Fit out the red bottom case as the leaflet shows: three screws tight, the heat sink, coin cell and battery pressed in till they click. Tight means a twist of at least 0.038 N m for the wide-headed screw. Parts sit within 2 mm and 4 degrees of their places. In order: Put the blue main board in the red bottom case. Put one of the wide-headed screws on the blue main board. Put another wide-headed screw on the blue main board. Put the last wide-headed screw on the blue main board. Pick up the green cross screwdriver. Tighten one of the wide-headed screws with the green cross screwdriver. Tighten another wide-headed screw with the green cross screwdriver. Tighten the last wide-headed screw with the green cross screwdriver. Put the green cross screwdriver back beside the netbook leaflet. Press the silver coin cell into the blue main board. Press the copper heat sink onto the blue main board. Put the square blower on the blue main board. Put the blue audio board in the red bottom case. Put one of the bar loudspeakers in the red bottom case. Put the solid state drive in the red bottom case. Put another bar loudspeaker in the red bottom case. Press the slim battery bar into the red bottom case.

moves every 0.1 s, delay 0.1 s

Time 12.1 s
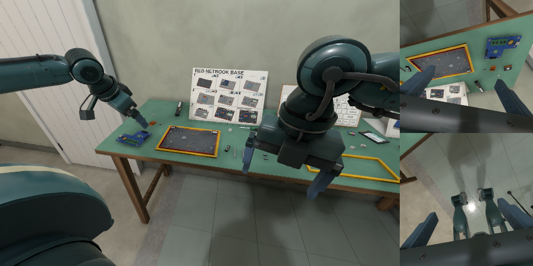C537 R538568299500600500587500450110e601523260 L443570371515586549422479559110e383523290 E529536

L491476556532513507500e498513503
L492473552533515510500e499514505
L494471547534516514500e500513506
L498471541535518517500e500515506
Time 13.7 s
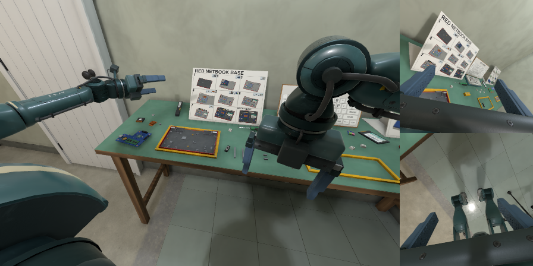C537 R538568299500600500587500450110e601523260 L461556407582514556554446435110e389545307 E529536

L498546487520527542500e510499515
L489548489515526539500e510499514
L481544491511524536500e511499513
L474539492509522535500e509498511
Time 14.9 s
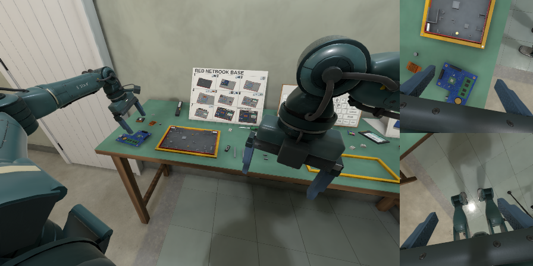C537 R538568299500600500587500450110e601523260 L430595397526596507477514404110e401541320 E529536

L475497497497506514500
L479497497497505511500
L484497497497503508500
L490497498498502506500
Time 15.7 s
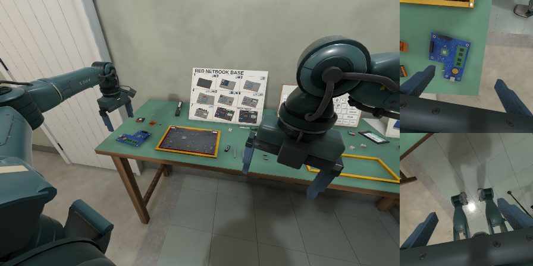C537 R538568299500600500587500450110e601523260 L415594395500600500464500407110e403539322 E529536

hold
R508502494500504500460 L500505500500500500460
R518505488500510500460 L500512500500500500460
R532508480500517500460 L501519500500500500460
R542510473500522500460 L501523500500500500460
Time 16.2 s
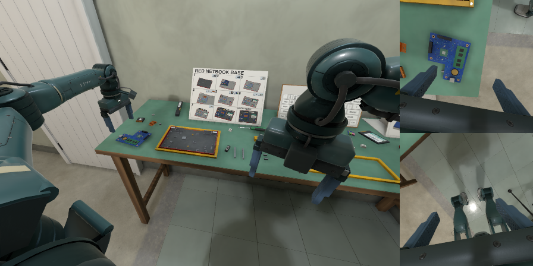C537 R542569297500600500583500444099e605524257 L415596395500600500464500407099e403540322 E529536

R548511468500526500460 L500520500500500500460
R551512466500528500460 L500514500500500500466
R552513465499528500460 L500507500
R551513466499528500462
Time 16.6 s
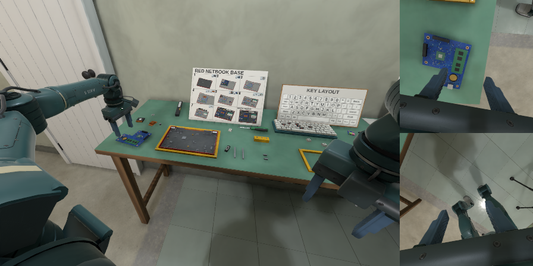C537 R561574284500600501557500418063e620528237 L416604395500600500464500407063e404542322 E529536

R551512466500528500500
R552512466500527500500e512513432
R552513466499527500500e505511433
R552512466499528500500
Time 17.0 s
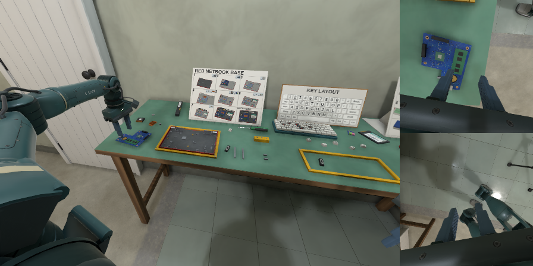C537 R583579268499600501519501402027e628534209 L416605395500600500464500407047e404542322 E529536

R551512466500528499500 L500500500
R551512466500527499500
R549512468499526500500
R545511471499524500500
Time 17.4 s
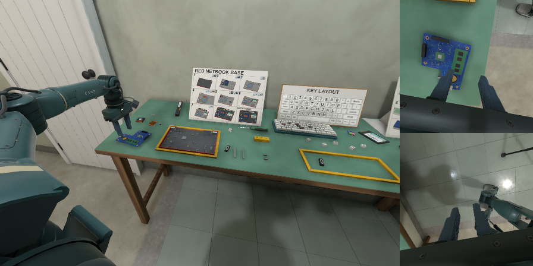C537 R605585253500600501477500403025e625540181 L416605395500600500464500407047e403542322 E529536

R534508478500518499500
R522505485500512499500
R511502493500506499500
hold
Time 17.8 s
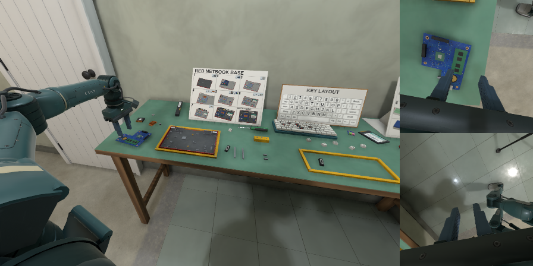C537 R620588243500600500451500413025e620542168 L416605395500600500464500407047e403542322 E529536

R500500501500500500500
hold
R500500500 L500501500
L500507503
L500514506
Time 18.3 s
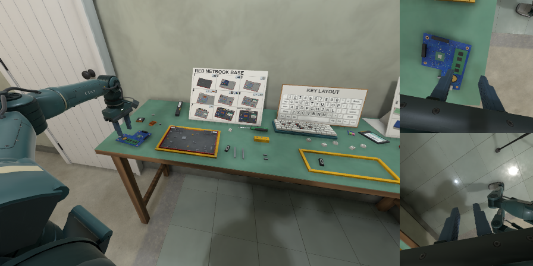C537 R621589242500600500450500414025e620542168 L416605395500600500464500407047e403542322 E529536

L500521509500501500500
L500526510500502500495
L500525509
L500522506
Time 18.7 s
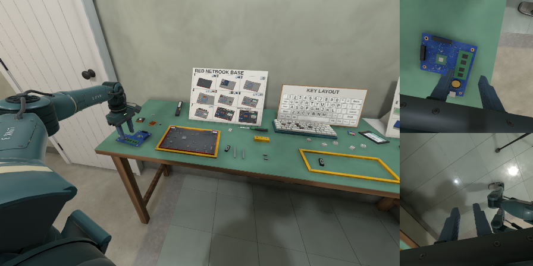C537 R621589242500600500450500414025e620542168 L416613399500600500463500407046e409545326 E529536

L500518503
L500514501
L500507501
L500502500
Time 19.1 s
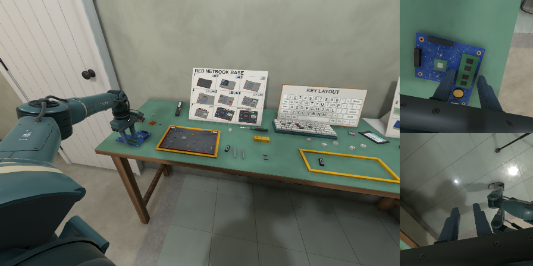C537 R621589242500600500450500414025e620542168 L416621400500600500463500407042e413549328 E529536

L500500500
hold
hold
L500502500500501501500
L499503500
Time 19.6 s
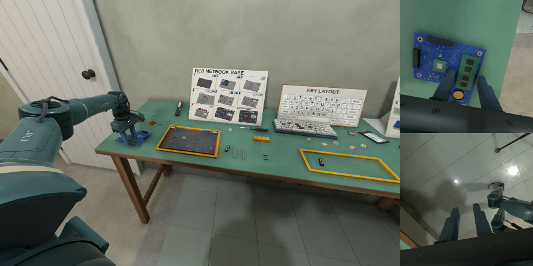C537 R621589242500600500450500414025e620542168 L415622400500600500463500407042e413549328 E529536

L499503501500501500500
hold
L500502500
L500502500500500500494
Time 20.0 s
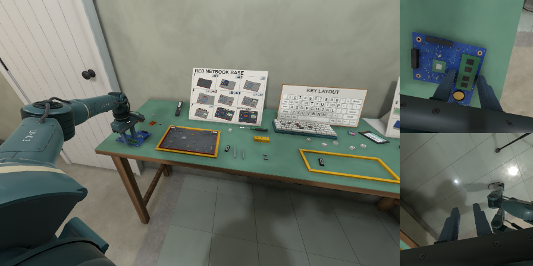C537 R621589242500600500450500414025e620542168 L415623401500600500462500408042e413550328 E529536

L500501500
hold
L500501500500500500494
hold
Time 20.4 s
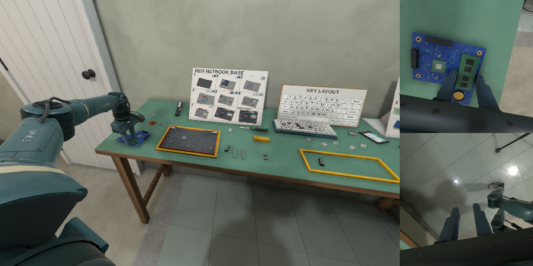C537 R621589242500600500450500414025e620542168 L415623401500600500462500408032e413550328 E529536

L500501499500500500494
hold
hold
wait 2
L500490500
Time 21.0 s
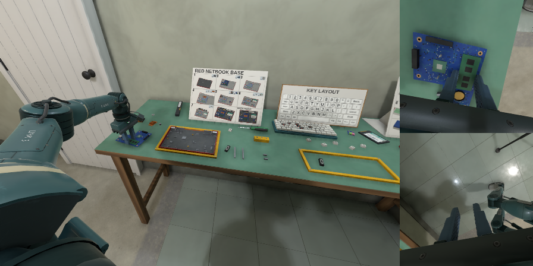C537 R621589242500600500450500414025e620542168 L415623401500600500462500408030e413550328 E529536

L502480500
L515473499500498500500
L531474497500497500500
L548484496500496500500
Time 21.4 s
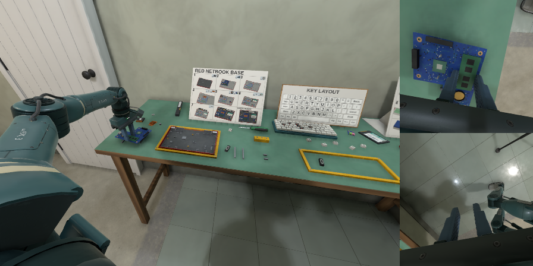C537 R621588242500600500450500414025e620542168 L418616400500600500463500407030e411547327 E529536

L558494494500495500500
L563500494500494500500
L564500494500494500500
L564500493500494500500
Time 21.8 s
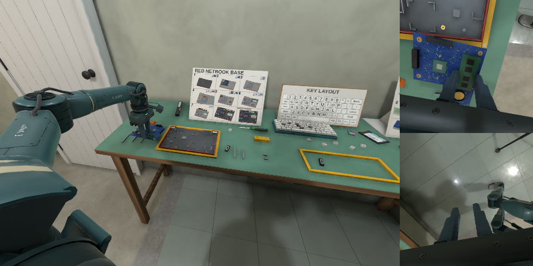C537 R621588242500600500450500414025e620542168 L441612398499600500470500405030e415544329 E529536

L562501493500494499500
L554505494500495499500e526499510
L543510495500496500500
L525515498
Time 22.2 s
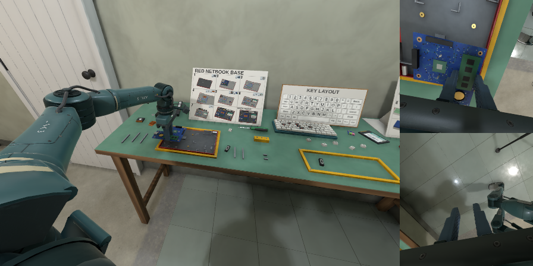C537 R621589242500600500450500414025e620542168 L467613395499600500478500403030e426545334 E529536

L510518499
L502511500
hold
hold
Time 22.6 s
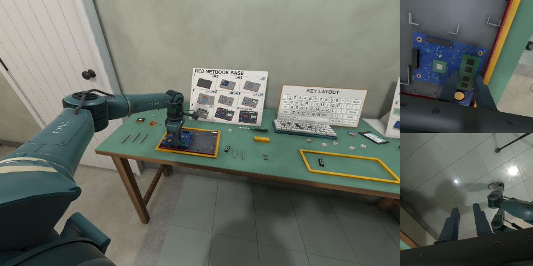C537 R621589242500600500450500414025e620542168 L474620394499600500480499402030e431547336 E529536

hold
L501501504501500499500
L502502506
L502503506
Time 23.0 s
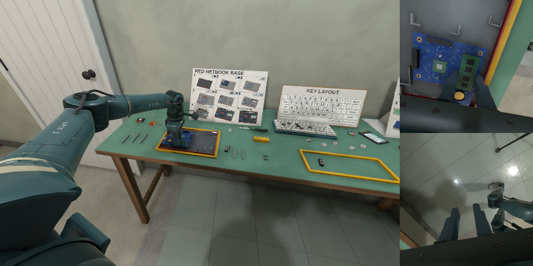C537 R621589242500600500450500414025e620542168 L474620395500600500480500402030e431548336 E529536

L502503506
L501502504
hold
hold
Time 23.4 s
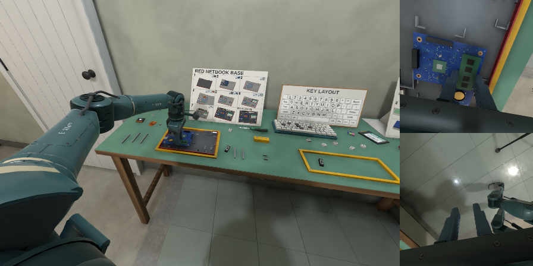C537 R621589242500600500450500414025e620542168 L475621397500600501480500402030e434549337 E529536

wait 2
L500501499499499500500
L500502499
L500502500
L500503500
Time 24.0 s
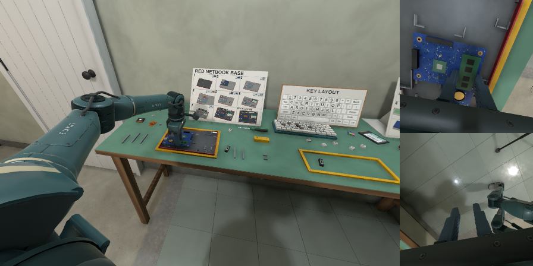C537 R621589242500600500450500414025e620542168 L475622397500600499481499402030e435549337 E529536

L500505500
L500505500500500501500
L500504500
L500504500
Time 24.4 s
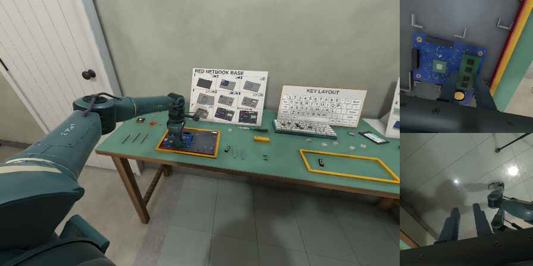C537 R621589242500600500450500414025e620543168 L475623397499600500480500402030e435550337 E529536

L500500500500500500500
hold
hold
hold
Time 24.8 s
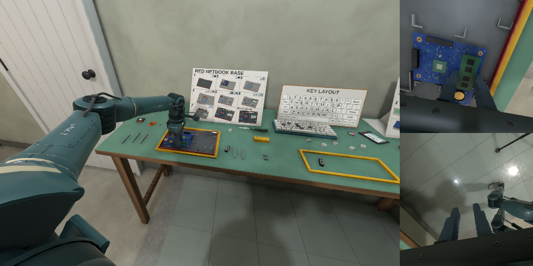C537 R621589242500600500450500414025e620542168 L475623397499600500480500402030e435550337 E529536

hold
hold
L500500500500500500510
L500500500500500500504
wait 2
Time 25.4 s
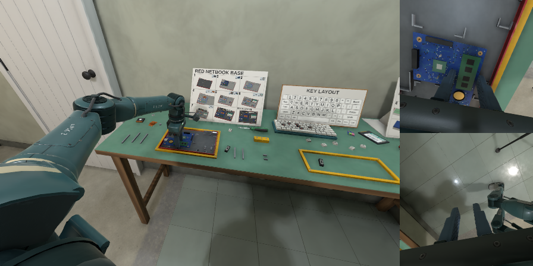C537 R621589242500600500450500414025e620542168 L475623397499600500480500402039e435550337 E529536

hold
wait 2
L500491500
L499481499
L499470497
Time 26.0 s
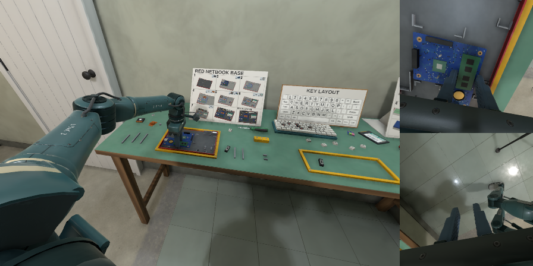C537 R621589242500600500450500414025e620542168 L475622397499600500480500402034e435549337 E529536

L497465492
L492468479
L485474465
L481479455
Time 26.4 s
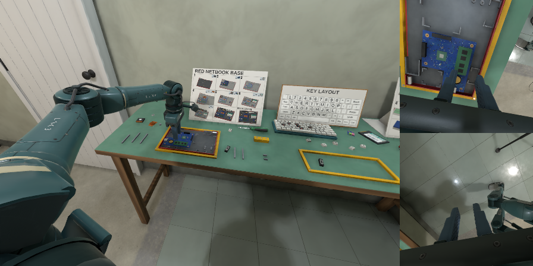C537 R621589242500600500450500414025e619542168 L473609392499600500480500402034e427543335 E529536

L480482450
L480484448
L479485447
L479485448
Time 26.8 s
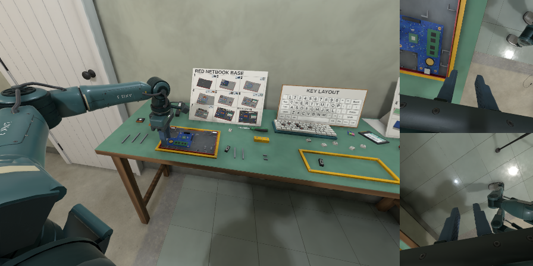C537 R621589242500600500450500414025e620543168 L465600372500600501480501402034e407540325 E529536

L479485449
L481485452
L483487456
L487490467
